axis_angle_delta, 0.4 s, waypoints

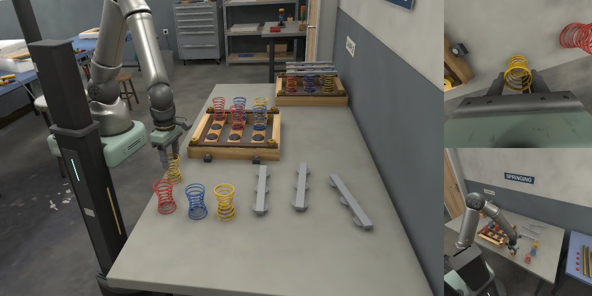R -75 -339 79, 0 0 -100, -100 1 0, 56. Base. Camera -841 -911 628, 79 39 -48, 41 -91 -6

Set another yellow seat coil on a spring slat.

position: 1.4 0.0 1.4; rotation: 0.78 0.60 -0.16 0.4; gripper: 4.6
base: 0.0 0.0 0.0
